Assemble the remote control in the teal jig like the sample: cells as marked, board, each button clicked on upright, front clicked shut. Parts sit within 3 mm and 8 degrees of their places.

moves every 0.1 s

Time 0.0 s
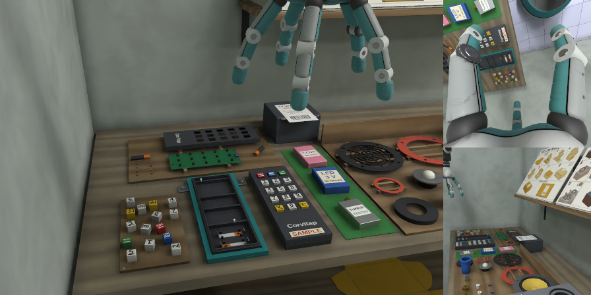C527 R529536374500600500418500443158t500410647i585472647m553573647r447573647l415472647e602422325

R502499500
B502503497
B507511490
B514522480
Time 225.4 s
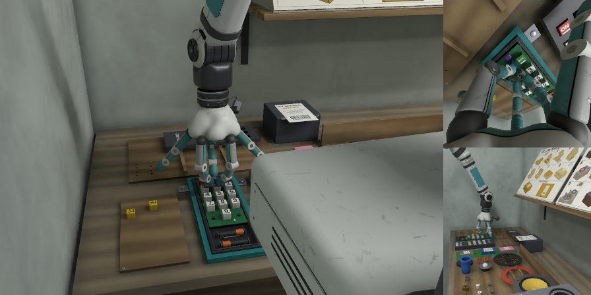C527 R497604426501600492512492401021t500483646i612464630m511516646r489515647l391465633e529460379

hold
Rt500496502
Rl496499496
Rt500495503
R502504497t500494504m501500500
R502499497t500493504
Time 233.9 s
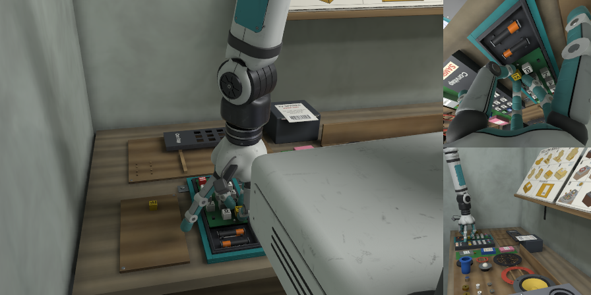C527 R509607402498599510474490596018t500482647i604466636m510514646r490513647l393465635e531449368

Ri504499497l497499498
Ri506498495l495499496
Ri506498496l495498496
Ri504499497
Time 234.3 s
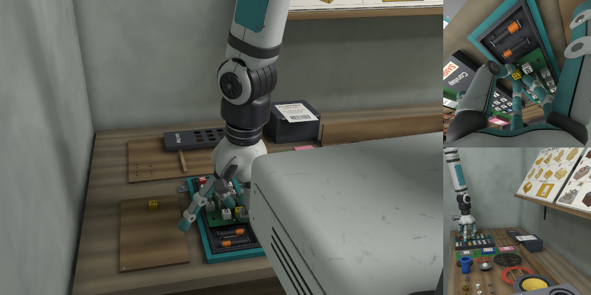C527 R509607402498599510474490596021t500481647i609464632m511515646r489514647l390464632e531449368

R501497500
R501494500
R501491499i501500499l498500498
R501492499t500500499l497499497
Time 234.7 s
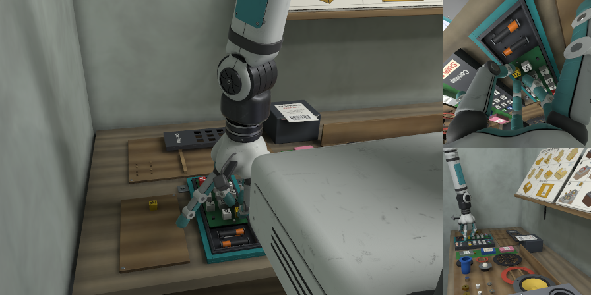C527 R509605402498599510474490596021t500481647i611464631m511515646r489515647l390464632e532447366

R501496499i501500499
hold
Ri501500499l496499497
hold
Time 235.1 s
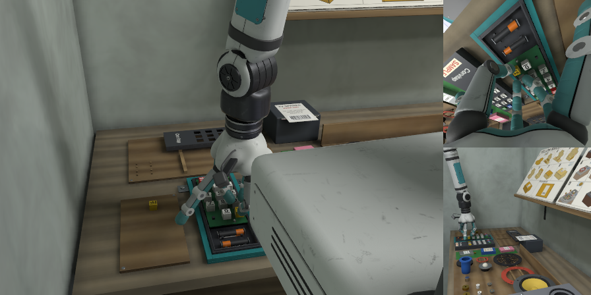C527 R509604402498599510474490596021t500481646i612464630m511515646r489515647l388464630e532447366

Rl498500498
Rr500501500
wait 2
R499498508499500500500
R497497514
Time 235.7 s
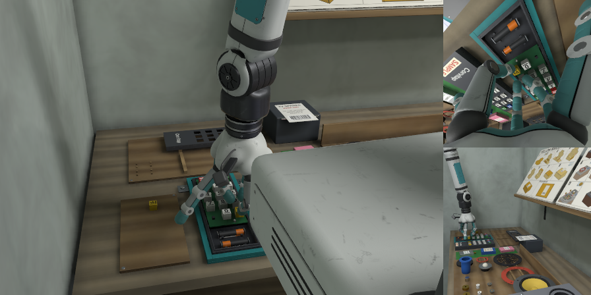C527 R509604403498600509474491596022t500481646i613464629m511515646r489515647l387464629e533447366

R498500511499500500500
R500503503
R501502499500496500500
R500502499500493500500
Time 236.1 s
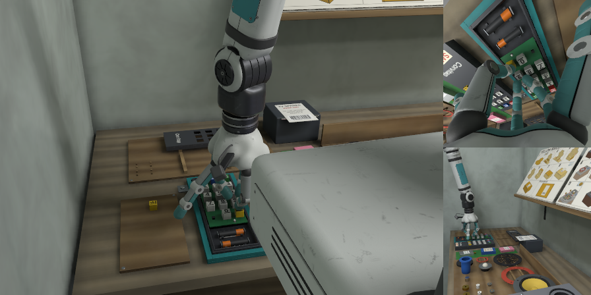C527 R508604406498600508472492596021t500482646i613464629m511515646r489515647l387464629e532448368

R500504499t500499501
R501506500t500498502
R501506500501499501500
Rt500496503
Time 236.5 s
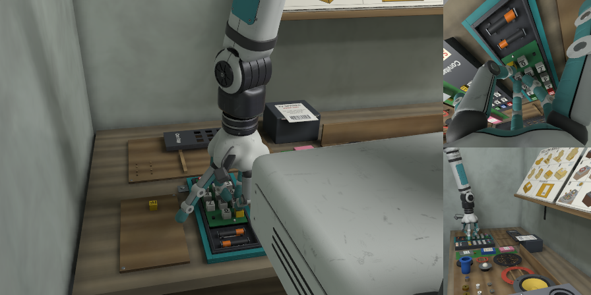C527 R508605406498600508467492594019t500484644i613464629m511515646r489516647l387464629e532449368

Rt500495504
Rt500494504
R501504501t500492504m501501500r499500500
R501499501t500491505
R500494501t500491505
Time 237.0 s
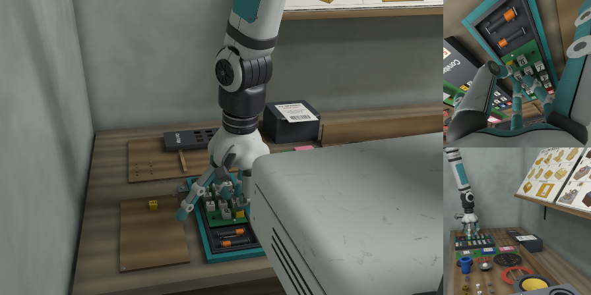C527 R507604406497600508467492594022t500481647i613464629m511516646r488516647l387464629e533449368

R497491500500497500500t500492503
R491490500500493500500t500496501
R480492502500483500500t500503498
R471495505499473499500t500505497
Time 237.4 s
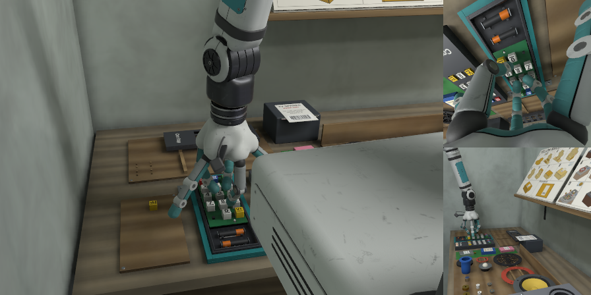C527 R501601407496600507450493586025t500477648i613464629m511516646r488516647l387464629e532447366

R468498505498466499500
R469498505498463499500
R470498505498461499500t500501500
R471499505499461498500
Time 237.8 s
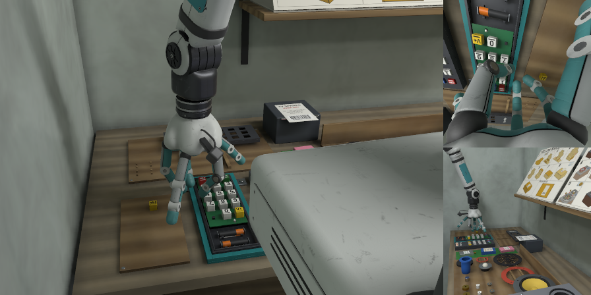C527 R486601410497600501411496545023t500480647i613464629m511516646r488516647l387464629e526452367

R470500504499461498500
R469500505499462499500
R469502505500466499500
R471505504501471499500
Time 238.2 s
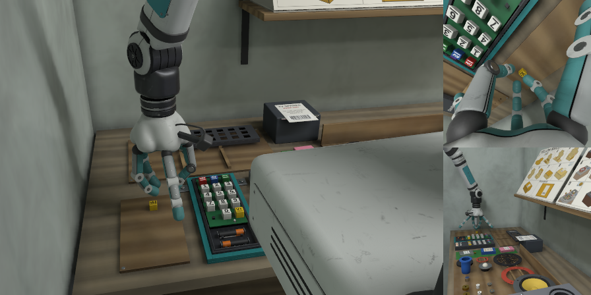C527 R474601411499600499400499497023t500480647i613464629m511516646r488516647l387464629e518458367

R481508503500482499500
R492509501500493500500
R499505500
hold
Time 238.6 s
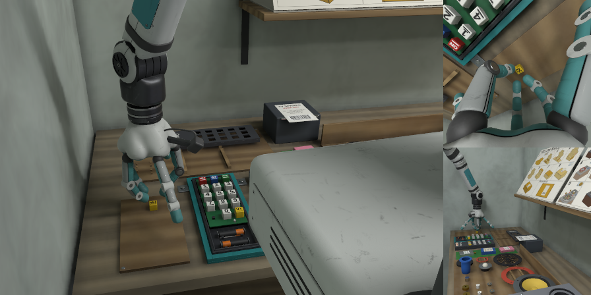C527 R468605412500600500402500480023t500481647i613464629m511516646r488516647l387464629e514462368

hold
R501499500500500500500
hold
hold
R501499499
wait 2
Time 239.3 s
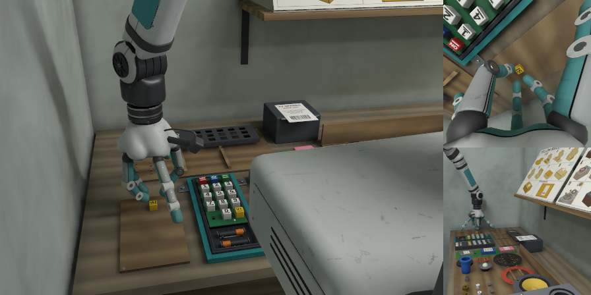C527 R468605412500600500402500480023t500481647i613464629m511516646r488516647l387464629e514462368

R500504497
R500509495
R500511496501501501500
R501510498
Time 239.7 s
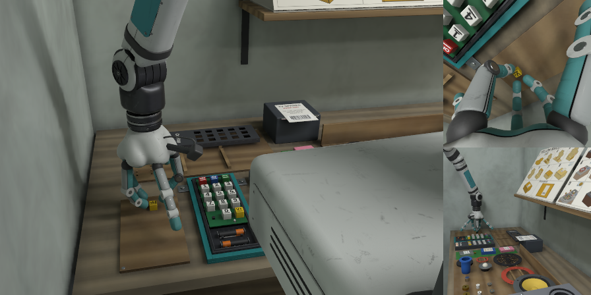C527 R468609411500600500402500481023t500481647i613464629m511516646r488516647l387464629e513464369

R501506499500500500500
hold
hold
Rt500502500m499499500r501498500
Rt500505500m497496500r503496500
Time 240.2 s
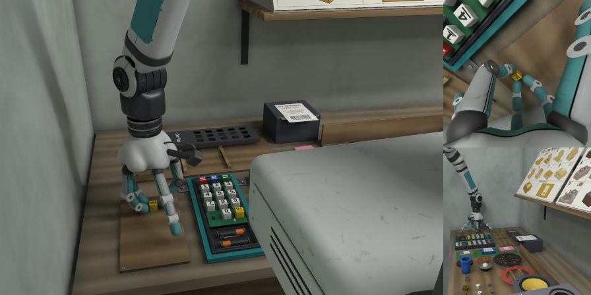C527 R468610411500600500402500481023t500481647i613464629m511516646r488515647l387464629e512465369

Rt500505500
Rt500505500m497496500r504496500
Rt500501500r501499500
Rt500503498i498500502m498498498r502497498l502500502
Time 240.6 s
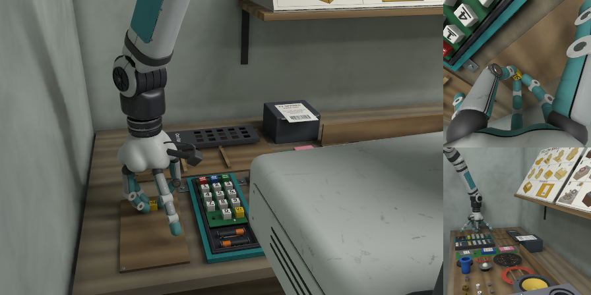C527 R468610411500600500402500481015t500485648i613464629m509513647r491513648l387464629e512465369

R501498499i497501503l505501504
R501491499i495501504l506502505
R503483499500502500500i494502505m499498499
R512479495500515501500i495502504l504501503
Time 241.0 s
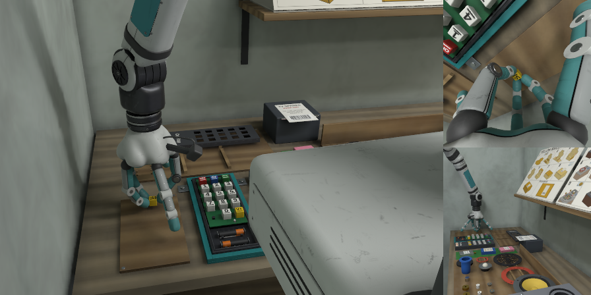C527 R468607411500600500402500482015t500485647i608465633m509513646r491512647l392465634e514463368

R521479491500528502500
R526484490500536503500
R527492489501540503500i498500501m499498499l502501502
R525497489501541502500
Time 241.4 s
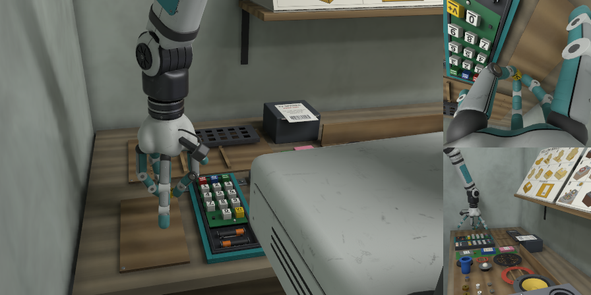C527 R478600407496600502406496533015t500485647i605466636m509513647r491512647l395466636e521453365

R525498490501542502500
R526499489501542502500
R526500488502541502500
R526502489502538501500
